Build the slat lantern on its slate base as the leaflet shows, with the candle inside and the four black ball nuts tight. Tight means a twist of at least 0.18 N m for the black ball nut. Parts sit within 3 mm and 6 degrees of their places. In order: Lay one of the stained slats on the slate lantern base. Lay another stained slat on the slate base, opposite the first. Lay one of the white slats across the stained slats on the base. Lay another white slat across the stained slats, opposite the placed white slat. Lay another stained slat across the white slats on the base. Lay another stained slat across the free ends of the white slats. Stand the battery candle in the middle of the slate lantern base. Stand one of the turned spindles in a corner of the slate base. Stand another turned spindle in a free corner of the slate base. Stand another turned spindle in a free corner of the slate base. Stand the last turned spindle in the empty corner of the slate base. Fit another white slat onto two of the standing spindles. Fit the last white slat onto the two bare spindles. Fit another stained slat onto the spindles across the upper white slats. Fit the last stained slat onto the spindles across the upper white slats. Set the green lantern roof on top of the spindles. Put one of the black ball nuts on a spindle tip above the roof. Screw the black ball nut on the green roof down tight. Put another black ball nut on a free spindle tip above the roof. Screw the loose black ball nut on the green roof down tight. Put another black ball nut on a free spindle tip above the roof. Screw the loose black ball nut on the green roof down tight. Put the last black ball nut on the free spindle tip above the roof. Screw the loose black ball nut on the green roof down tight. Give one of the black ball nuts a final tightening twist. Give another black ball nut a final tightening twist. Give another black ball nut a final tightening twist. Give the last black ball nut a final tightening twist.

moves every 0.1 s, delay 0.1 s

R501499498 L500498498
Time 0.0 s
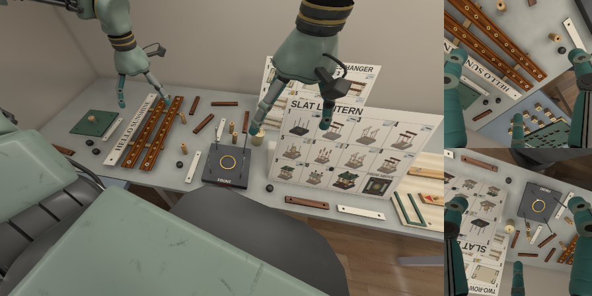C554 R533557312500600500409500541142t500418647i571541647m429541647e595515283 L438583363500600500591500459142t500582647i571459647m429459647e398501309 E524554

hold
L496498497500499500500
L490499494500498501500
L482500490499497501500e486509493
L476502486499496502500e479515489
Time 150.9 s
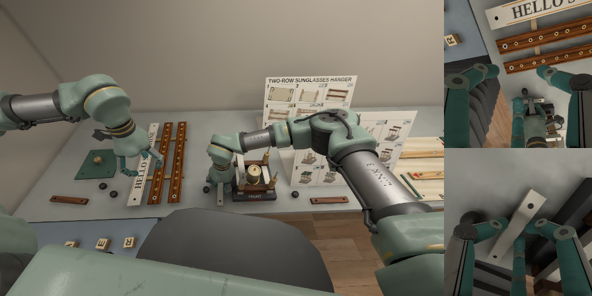C551 R501648323500600500600500500022t500476646i514510645m487510645e566563313 L441607319500600499464501593061t500538647i533481647m467481646e375547294 E508550

R508431501
R514424501m500494499
R521423502499499500500
R530427504
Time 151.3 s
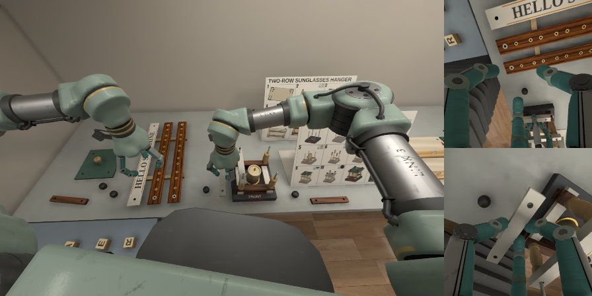C551 R505623324500600501600500500023t500476647i515510645m487510646e573546313 L441607319500600500464501593061t500538647i533481647m467481646e376547294 E508550

R540433506
R551443508500499500500i501496500m500494499
R561452510
R568464511500499500500
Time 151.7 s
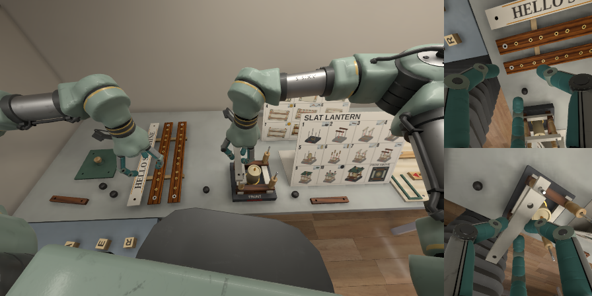C551 R521602327500600501600500501023t500476647i515510645m486509646e588530307 L441607319500600499464501593061t500538647i533481647m467481646e375547294 E508550

R572475512499498500500
R570493511i502495499
R563509510
R544521506500499499500
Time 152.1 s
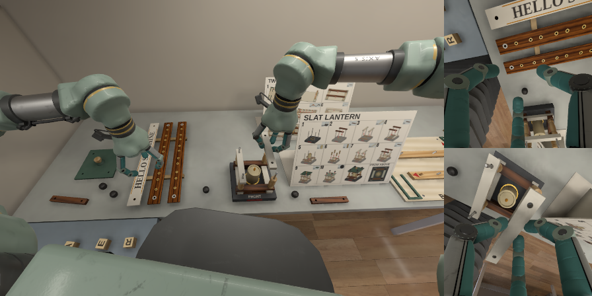C551 R545598332499600500600501503023t500475647i515509645m486509646e605527297 L441606319500600500464501593061t500538647i533481647m467481646e375547294 E508550

R525525503
R509518501i497498499m504497498
hold
R500501499
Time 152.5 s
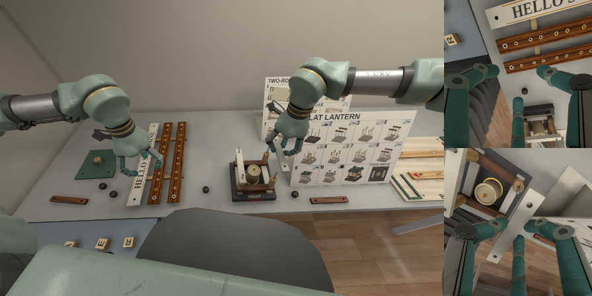C551 R551605333500600500600500504022t500475647i515509645m487509646e609531295 L441607319500600499464501593061t500538647i533481647m467481646e375547294 E508550

hold
Ri498496499m502495498
R499500498
R494503498500500501500
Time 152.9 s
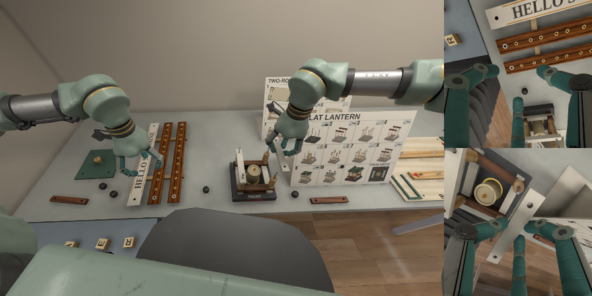C551 R551605333500600500600500504022t500476647i514510645m488510645e609532295 L441607319500600500464501593061t500538647i533481647m467481646e375547294 E508550

R488506498500500502500
R488508498
R492508498
R497507498
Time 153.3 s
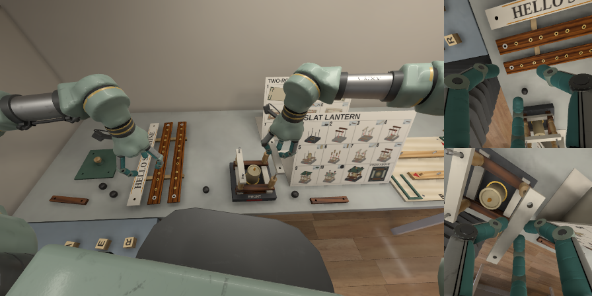C551 R547608333499600500600501504022t500476647i514510645m488509645e607534297 L441607319500600499464501593061t500538647i533481647m467481646e375547294 E508550

R499506498
R500506498
R501507498
R501514499
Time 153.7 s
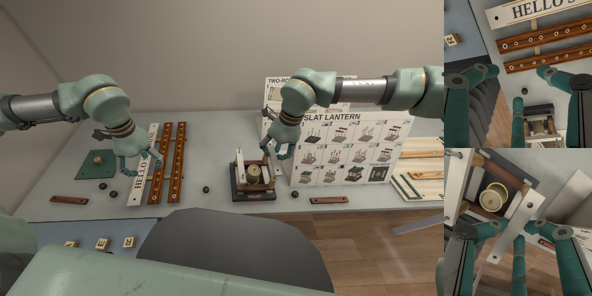C551 R547610332499600500600501504022t500476647i514510645m488509645e607535297 L441607319500600500464501593061t500538647i533481647m467481646e375547294 E508550

R501522499
R501526499
R500525499
R500516498
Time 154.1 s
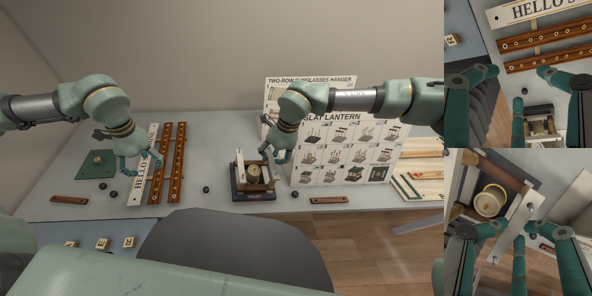C551 R547619332499600500600501504022t500476647i514510645m488510645e607541299 L441607319500600499464501593061t500538647i533481647m467481646e375547294 E508550

hold
hold
hold
hold
hold
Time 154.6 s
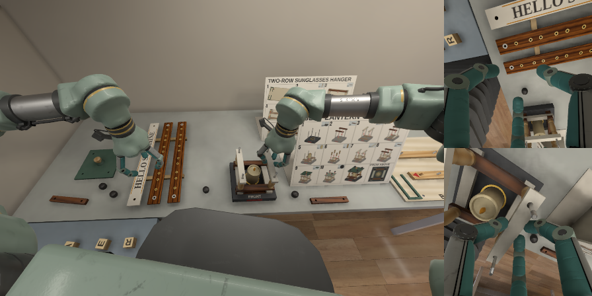C551 R547621332499600500600501504022t500476647i514510645m488510645e607542299 L441607319500600499464501593061t500538647i533481647m467481646e375547294 E508550

Rt500503499i499499499m501498499
R501496499t500499500i499500500m501500500
R501484499t500498500i501501500m499501500
R502472498500501499500t500497500i503501500m497501500
R510469495500508499500t500497500i504502500m496502500
R522475489500516499500t500493500i510504501m489505501
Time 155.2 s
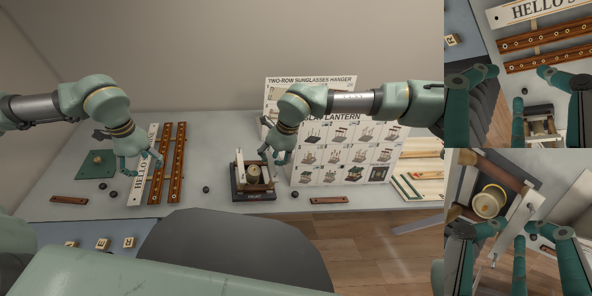C551 R547615332499600500600501503026t500473647i515511645m486511645e607537298 L441607319500600499464501593061t500538647i533481647m467481646e375547294 E508550

R539493482500528500500t500486500i517508501m482509501
R553510476500537500500i517508501m482508501
R562523473499543500500t500493499
R564527471499545500500t500498500
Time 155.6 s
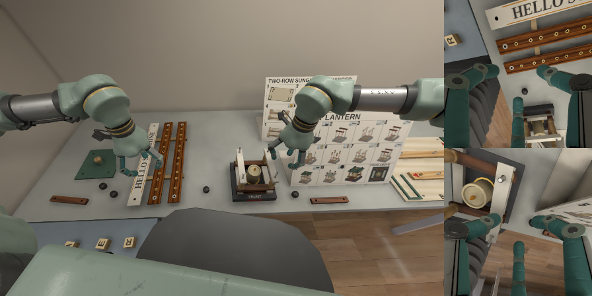C551 R561614326499600500595501469058t500460647i531518646m470519647e621540286 L441607319500600499464501593061t500538647i533481647m467481646e375547294 E508550

R563529471500546499500m497501500
R562530471500546499500
R561531472500545499500
R561532472500545499500
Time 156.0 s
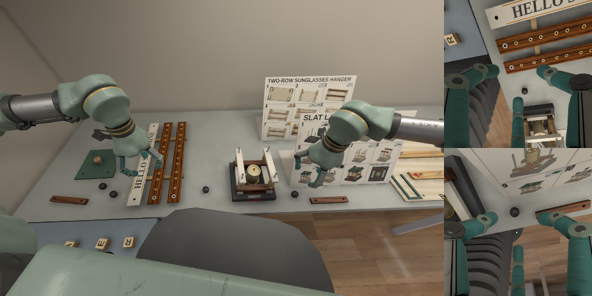C551 R582624317499600500564500424064t500459647i534520646m465520647e635548269 L441606319500600500464501593061t500538647i533481647m467481646e375547294 E508550

R557534474500543499500
R551534477500539500500
R537531482500531500500
R524525488500521500500
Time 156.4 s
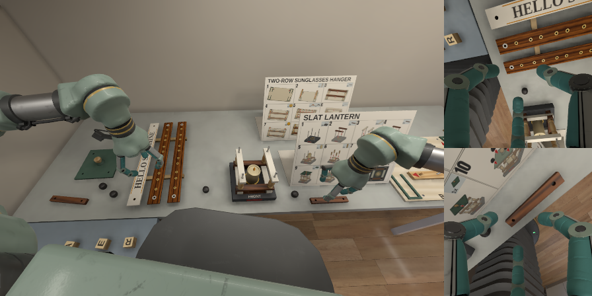C551 R602636309499600500519500402064t500459647i535520646m465520647e641555253 L441606319500600500464500593061t500538647i533481647m467481646e375547294 E508550

R510515494500511499500
R504506498500505499500
hold
hold
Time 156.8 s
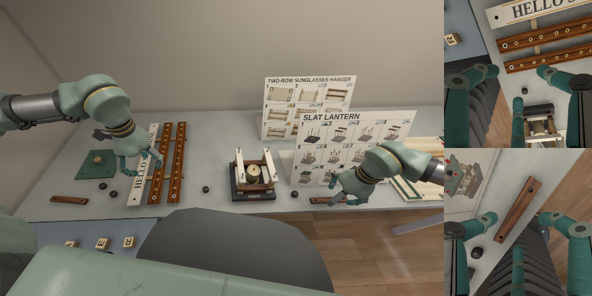C551 R606642307500600500505500400064t500459647i535520646m465520647e642557251 L441607319500600499464501593061t500538647i533481647m467481646e375547294 E508550

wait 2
R499499499
R498499499
hold
R498498499
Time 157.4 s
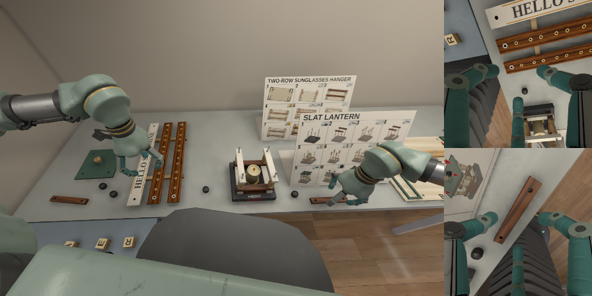C551 R606642307500600500505500400064t500459647i535520646m465520647e642557252 L441606319500600500464501593061t500538647i533481647m467481646e375547294 E508550

hold
hold
hold
R500508499t500505500i497498500m504498500
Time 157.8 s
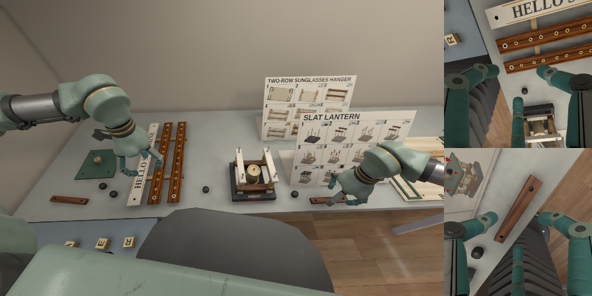C551 R606642307500600500505500400064t500459647i535520646m465520647e642557252 L441606319500600500464501593061t500538647i533481647m467481646e375547294 E508550

R500517499t500506500i496497500m504497500
R500522499t500506500m504497500
R500521500t500506500i496498500m504497500
R500517499t500506500i496498500m505498500
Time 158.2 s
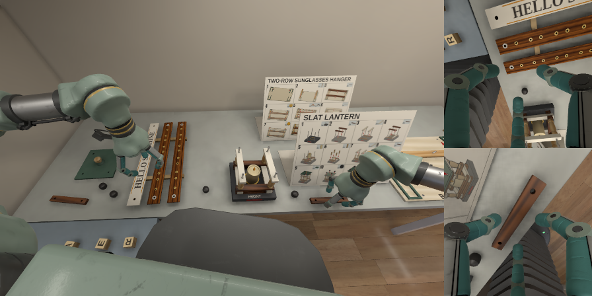C551 R606648307500600499505499400053t500466647i531518646m469517647e641560253 L441606319500600500464501593061t500538647i533481647m467481646e375547294 E508550

R500512499t500506500i496498500m505498500
R500506499t500506500i496498500m505498500
R500502499t500506500i496498500m504497500
Rt500506500i496498500m504497500
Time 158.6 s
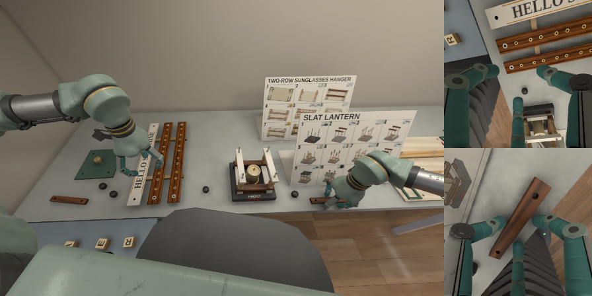C551 R606652307500600500505500400042t500473647i527516646m474515647e641561254 L441606319500600500464501593061t500538647i533481647m467481646e375547294 E508550

Rt500506500i496498500m504497500
Rt500506500i496498500m504497500
Rt500501500i496497500m505497500
Ri496497500m500500499
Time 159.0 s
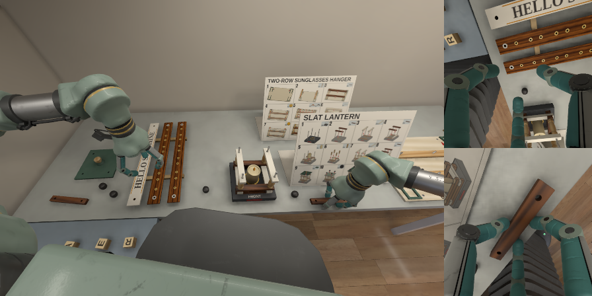C551 R606652307500600500505500400033t500478648i523514647m478513647e641562254 L441606319500600500464501593061t500538647i533481647m467481646e375547294 E508550

Rt500500499i496497500m499500499
Ri496497500
Ri495496499m499500500
Ri498498499
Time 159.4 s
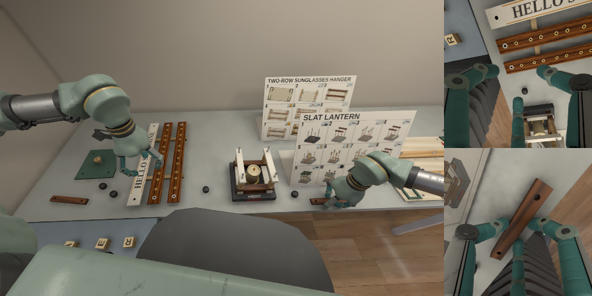C551 R606652307500600500505500400031t500477647i519512647m478513646e641562254 L441606319500600500464501593061t500538647i533481647m467481646e375547294 E508550

R499496500t500505498i496497498m504497499
R499483500t500508497i495496497m507495497
R497466500
R491447503i496495498m504496498
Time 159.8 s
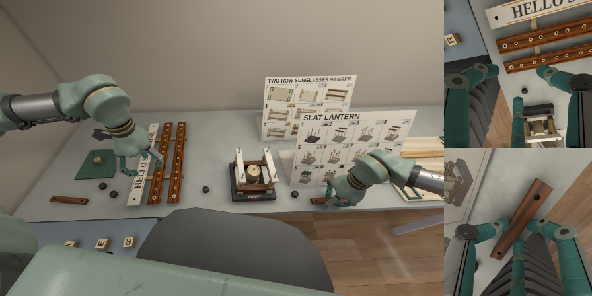C551 R606647307500600500505500400026t500478647i516512646m482512645e641560253 L441607319500600499464501593061t500538647i533481647m467481646e375547294 E508550

R481436506t500506498m501497500
R469434512i499495499m499497500
R458438516m499496500e489475533
R448447520e481476544
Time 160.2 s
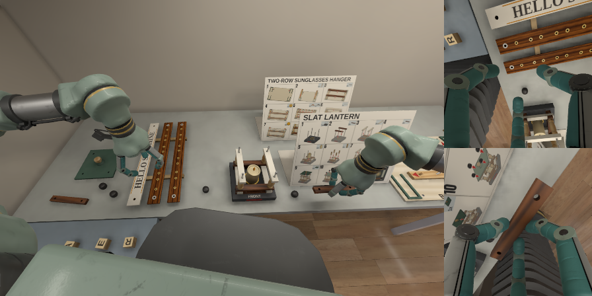C551 R597626311500600500505500400025t500477647i515511645m482512645e640552257 L441606319500600500464500593061t500538647i533481647m467481646e375547294 E508550

R442454523i500494499
R437463524
R434468525
R432473526
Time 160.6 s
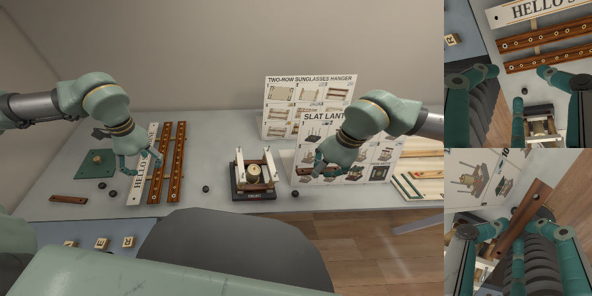C551 R579612318500600500505500400025t500477647i515511645m482511645e634545270 L441605319500600500464500593061t500538647i533481647m467481646e375546294 E508550

R431478526
R431480527
R431482526
R433485526
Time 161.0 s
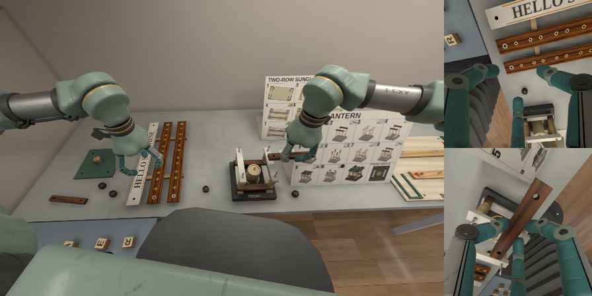C551 R552604329500600499505499400025t500477647i515511645m482511645e613540294 L441606319500600500464500593061t500538647i533481647m467481646e375546294 E508550

R437490523t500508497i501495499m499496499
R451498518
R467505512501501500500
R484506506
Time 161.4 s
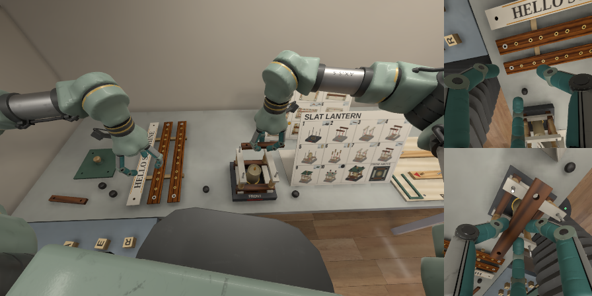C551 R533602336500600499504499400026t500477647i516511645m482511645e596539305 L441606319500600499464501593061t500538647i533481647m467481646e375546294 E508550

hold
R500500499
hold
hold
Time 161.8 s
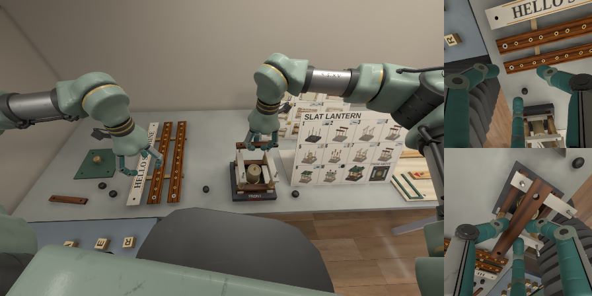C551 R531604337500600500504500400026t500477647i516511645m482511645e594540306 L441605319500600500464501593061t500538647i533481647m467481646e375546294 E508550

hold
hold
hold
R502499499
hold
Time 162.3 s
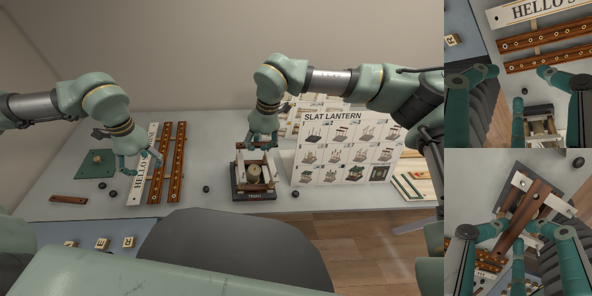C551 R531604337500600500504500400026t500477647i516511645m482511645e594540305 L441606319500600499464501593061t500538647i533481647m467481646e375546294 E508550

hold
hold
R501503505501500501500
R501507511503501501500
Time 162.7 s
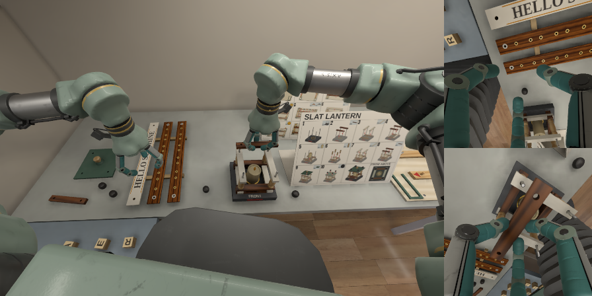C551 R532604337500600500504500400026t500477647i516511645m482511645e595540306 L441606319500600500464501593061t500538647i533481647m467481646e375546294 E508550

R501509511
R501509508
R501507503
R501506500501500500500m498496501
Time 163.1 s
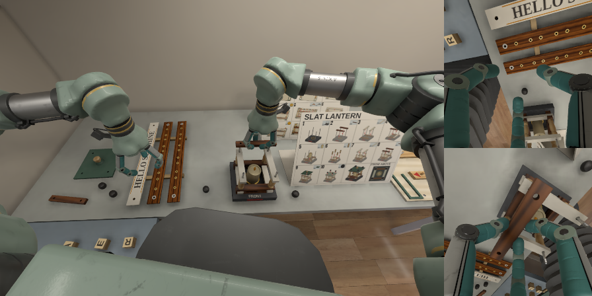C551 R532607341500600502503502400026t500477647i516511645m482511645e594543306 L441606319500600499464501593061t500538647i533481647m467481646e375546294 E508550

R500505499
R501506498
R501511498
R501516498
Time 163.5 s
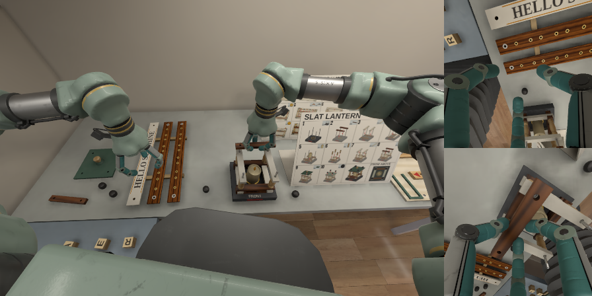C551 R532610341500600503503503400026t500477647i516511645m481511646e594545306 L441606319500600500464501593061t500538647i533481647m467481646e375546294 E508550

R501519499
R500517499
R500510499m500496499
hold
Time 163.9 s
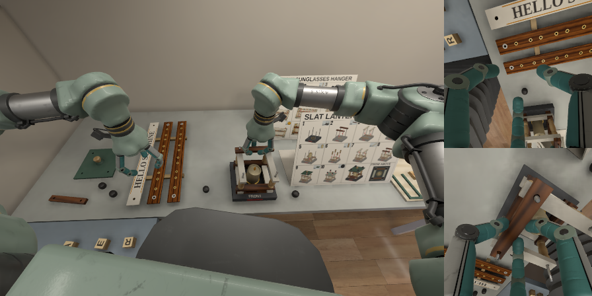C551 R531616341500600503503503400026t500477647i516511645m481511646e594549306 L441606319500600499464501593061t500538647i533481647m467481646e375546294 E508550

R501500498
hold
hold
R501498499t500506498i500496500m499497500 L485501496500502500500t500502500i502499500m498499501
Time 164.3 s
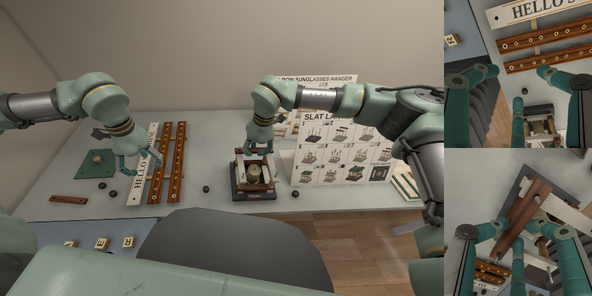C551 R531617341500600503503503400026t500477647i516511645m482511646e594549306 L441606319500600500464501593061t500538647i533481647m467481646e375546294 E508550

R501495499t500502499i500499500m500499500 L467505494501505500500
R501483499498500500500t500499500i501500500m499500500 L446513491501508500500
R503469497497500500500t500498500i502501500m498501500 L434520489501510500500m499499500
R516461486497502500500t500497500i504502500m497502500 L428526488500511500500
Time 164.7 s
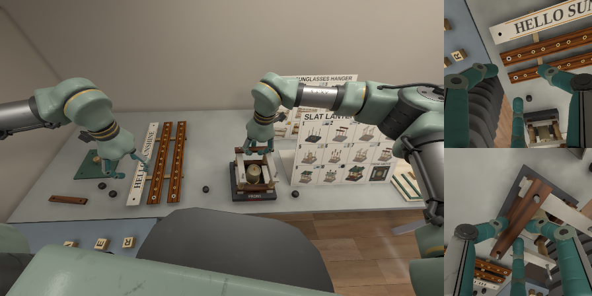C551 R532612340500600501503501400028t500475647i516511646m481512646e594546306 L425610317501600500472500596064t500540647i535480647m465480647e366548278 E508550

R533462474498505500500t500496500i505502500m496502500 L427528487500511500500
R551473460499507500500t500490499i511505500m490505500 L427530488500511501500
R561485453500508500500i511505501m492504501 L428529488500511501500
R564494449500508500500m493504501 L428530488500511501500
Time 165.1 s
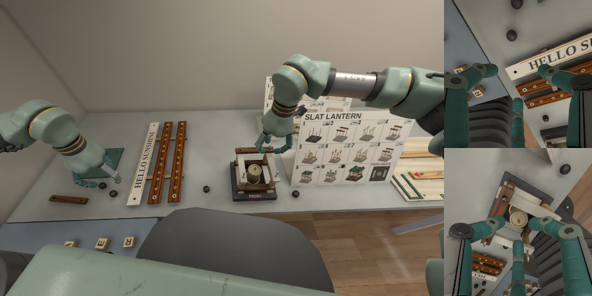C551 R546602330500600500496500400046t500467647i525515646m473515646e610540297 L400620313501600499485501599065t500540647i535480647m465480647e359551257 E508550

R564499449499508500500t500498500 L427530488501511501500
R563502449499508500500 L426530488501511501500
R563503449499508500500i501500500 L426530488501511501500
R564504449499508499500 L429528489501510501500
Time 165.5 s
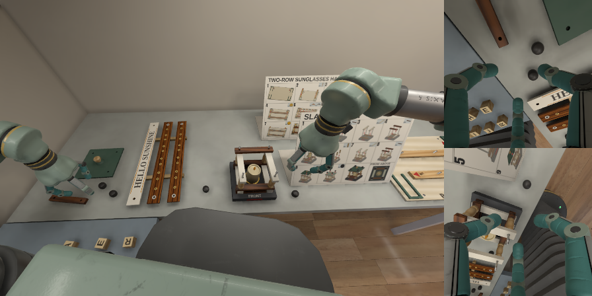C551 R568602312499600500486500401053t500465647i529517647m470517647e630541277 L374631310501600500498500600065t500540647i535480647m465480647e357550245 E508550

R564504449499508499500 L434527490500509501500
R562504450499508500500 L447521491500508501500
R557504453500507500500 L461515493501506501500
R547503462500506500500 L478507496
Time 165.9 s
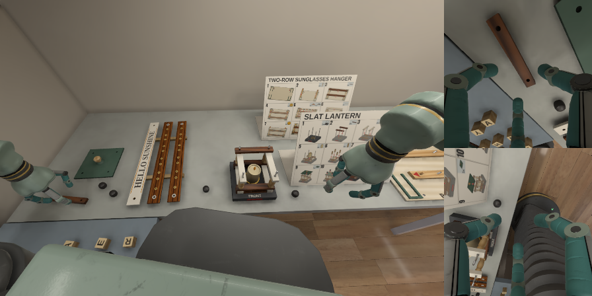C551 R589604295499600500477500403053t500465647i530517647m470517647e643544249 L353640307500600500508500600065t500540647i535480647m465480647e357550244 E508550

R534502472
R519501484499502499500
hold
hold
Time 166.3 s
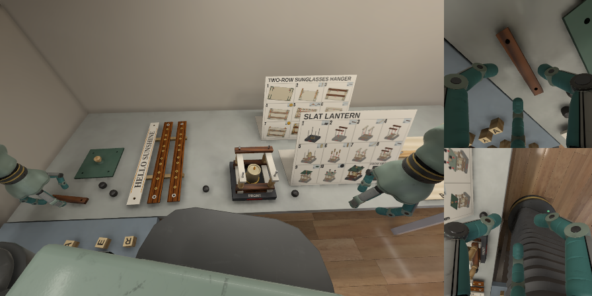C551 R598605289500600500474500404053t500465647i530517647m470517647e646546237 L351641307500600500509500600065t500540647i535480647m465480647e357550244 E508550

R501499499
hold
L501498498500500500500
hold
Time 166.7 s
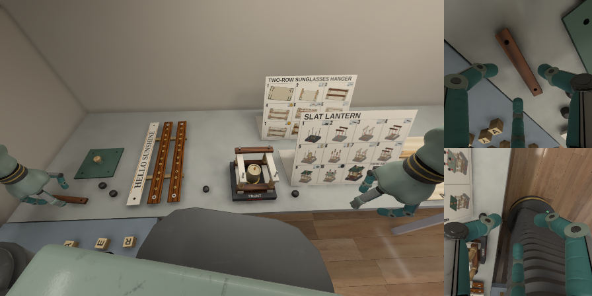C551 R598605288500600500474500404053t500465647i530517647m470517647e646546237 L351641307500600500509500600065t500540647i535480647m465480647e357550244 E508550

L501504499t500495500i495503500m505503500
L502513500499501500500
L503520500t500495500
L502522500t500495500i495503500m505503500
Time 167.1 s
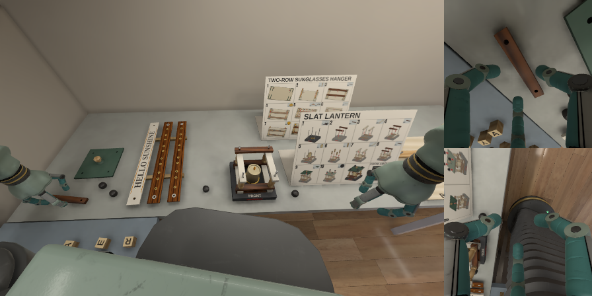C551 R598605288500600500473500404053t500465647i530517647m470517647e646546237 L351645307500600499509501600055t500535647i531482647m469482647e357551246 E508550

L501519499t500495500i495503500m505503500
L501515499t500495500i495503500m505503500
L501509499t500494500i495503500m505503500
Lt500495500i495503500m505503500
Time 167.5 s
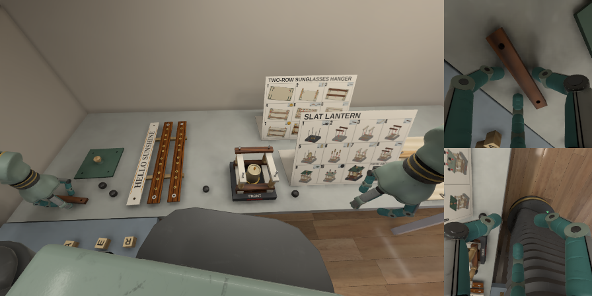C551 R598605288500600499473500404053t500465647i530517647m470517647e646546237 L352651307500600499510501600043t500529647i526485647m474485647e357552249 E508550

Lt500495500i495503500m505503500
Lt500495500i495503500m505503500
Lt500495500i495503500m505503500
L500499499t500494500i495503500m505503500
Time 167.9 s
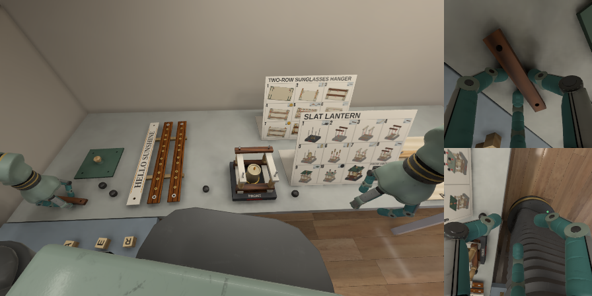C551 R598605288500600500473500404053t500465647i530517647m470517647e646546237 L351651307500600499510501600032t500524647i520488647m480488647e357552250 E508550

Lt500500499i499500500m505503500
Lt500500499m506504499
Li501500499m506504499
Lt500495499i496503499m502502499
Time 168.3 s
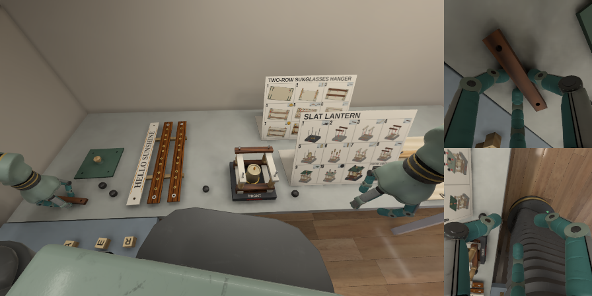C551 R598605288500600500473500404053t500465647i530517647m470517647e646546237 L351651307500600499510501600028t500525647i519488647m484490647e357552250 E508550

Lt500491497i492506496m504503497
Lm504504497
L505493499500502499500i494505497
L514482500501507499500t500493498i498504499m503506498
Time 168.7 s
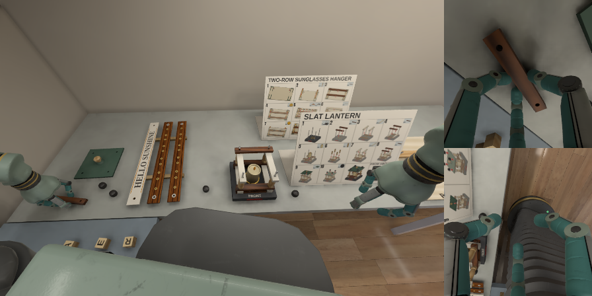C551 R598605288500600499473500404053t500465647i530517647m470517647e646546237 L352651307500600499510501599022t500524647i513490645m487490646e357552249 E508550

L530473502501515500500i500504500m502506499
L550469503501524500500
L566471504500531500500i500505499m501506498
L574474505500534500500
